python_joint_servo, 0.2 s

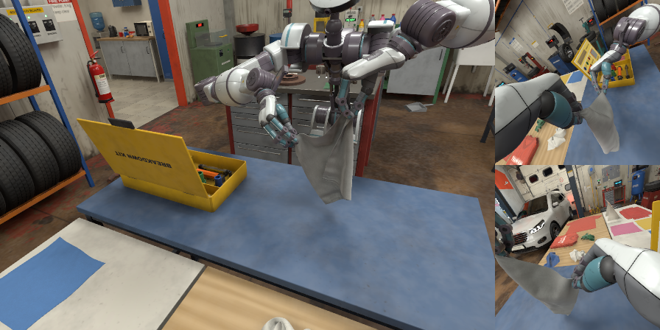R joints 93 41 -63 112 50 -56 94, 776 32 265, 10 74 -67, 99 -13 0, 0, tips 21 51 154, 30 67 155, 6 62 154. L joints 146 52 -114 92 129 -50 -29, 785 195 377, 7 -12 -99, -52 84 -14, 0, tips 18 -51 154, 31 -62 155, 6 -63 154. Torso joints 456. Base. Camera 1564 294 668, -76 -41 -51, -44 89 -7
right.servo_j([1.626, 0.715, -1.101, 1.950, 0.867, -0.971, 1.645])
right.gripper.move(0.000)
right.move_thumb(0.021, 0.051, 0.154)
right.move_index(0.030, 0.067, 0.155)
right.move_middle(0.006, 0.062, 0.154)
left.servo_j([2.556, 0.899, -1.982, 1.601, 2.257, -0.872, -0.510])
left.gripper.move(0.000)
left.move_thumb(0.018, -0.051, 0.154)
left.move_index(0.031, -0.062, 0.155)
left.move_middle(0.006, -0.063, 0.154)
torso.move(0.456)
base.move(0.000, 0.000, 0.000)

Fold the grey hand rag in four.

right.servo_j([1.692, 0.699, -1.129, 1.919, 0.907, -1.043, 1.562])
right.move_thumb(0.023, 0.073, 0.146)
right.move_index(0.029, 0.052, 0.149)
right.move_middle(0.007, 0.055, 0.151)
left.servo_j([2.616, 0.898, -2.070, 1.658, 2.134, -0.767, -0.281])
left.move_thumb(0.023, -0.070, 0.147)
left.move_index(0.029, -0.049, 0.149)
left.move_middle(0.007, -0.058, 0.152)
